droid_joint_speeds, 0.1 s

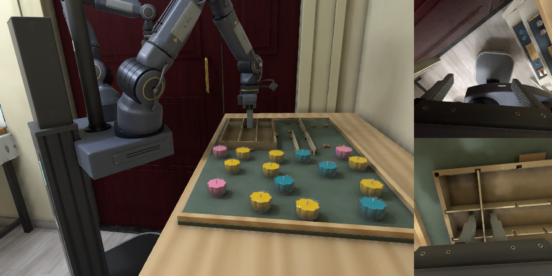R joints -7 38 -19 103 -14 39 53, 463 -263 880, 0 0 -100, -77 -64 0, 26. L joints -32 -2 -7 117 -19 75 32, 308 163 1097, 0 0 -100, 0 -100 0, 110. Torso joints 536. Base. Camera -286 -938 1166, 59 74 -32, 77 -63 -5

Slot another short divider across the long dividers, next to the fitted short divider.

[-0.04, -0.09, -0.01, 0.00, 0.00, 0.10, 0.01, 0.76, 0.00, 0.00, 0.00, 0.00, 0.00, 0.00, 0.00, 0.00, 0.001, 0.000, 0.000, 0.00]
